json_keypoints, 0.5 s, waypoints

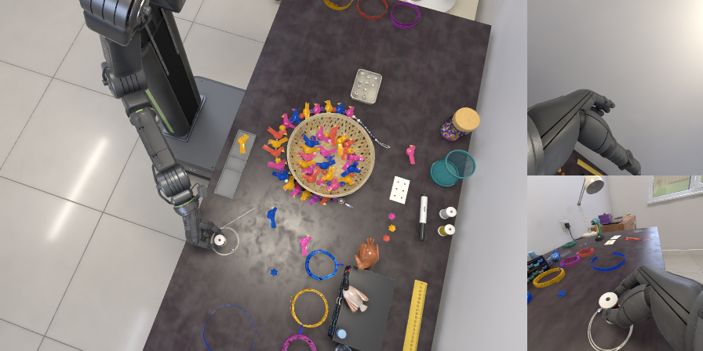R 323 -522 801, 77 0 -64, 0 -100 0, 6, tips 13 25 105, 13 50 106, 5 37 57, -8 34 51, -18 34 46. L 477 -65 1326, 33 -94 12, -94 -33 4, 81, tips 13 10 103, 18 -89 104, 3 -89 105, -11 -90 102, -24 -88 86. Camera 463 -578 1756, -8 27 -96, 95 32 1
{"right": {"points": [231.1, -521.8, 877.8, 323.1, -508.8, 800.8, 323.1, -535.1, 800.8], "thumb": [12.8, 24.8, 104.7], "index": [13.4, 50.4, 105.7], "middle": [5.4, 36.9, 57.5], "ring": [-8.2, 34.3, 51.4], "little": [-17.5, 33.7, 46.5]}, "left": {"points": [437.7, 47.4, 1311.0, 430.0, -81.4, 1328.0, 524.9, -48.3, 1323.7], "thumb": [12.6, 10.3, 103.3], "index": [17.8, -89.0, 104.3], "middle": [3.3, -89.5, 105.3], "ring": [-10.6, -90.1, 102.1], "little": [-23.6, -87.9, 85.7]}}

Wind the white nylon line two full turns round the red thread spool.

{"right": {"points": [230.0, -521.5, 859.2, 322.0, -511.7, 782.2, 322.0, -531.7, 782.2], "thumb": [12.6, 30.4, 103.5], "index": [13.9, 45.1, 104.7], "middle": [5.4, 36.9, 57.3], "ring": [-8.3, 34.0, 51.5], "little": [-17.2, 33.7, 46.5]}, "left": {"points": [437.9, 47.2, 1310.7, 430.3, -81.6, 1327.7, 525.2, -48.4, 1323.5]}}
